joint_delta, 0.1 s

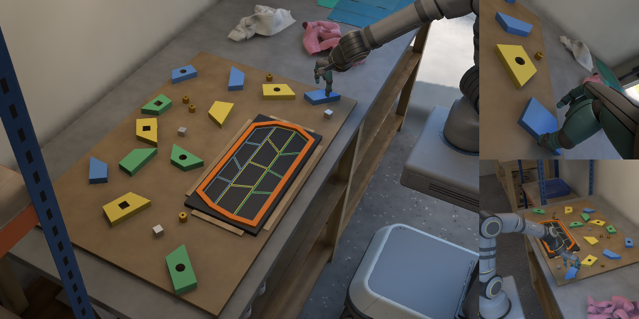R joints -39 9 -19 120 -46 43 95, 460 59 899, 0 0 -100, 74 -67 0, 33, tips 13 8 105, 13 70 105, 5 37 62. Torso joints 480. Base. Camera 57 1261 1798, 35 -63 -69, -87 -49 1

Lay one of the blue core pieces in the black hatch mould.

R500521498507487477522501t500500500i500500500m500500499 B500500500
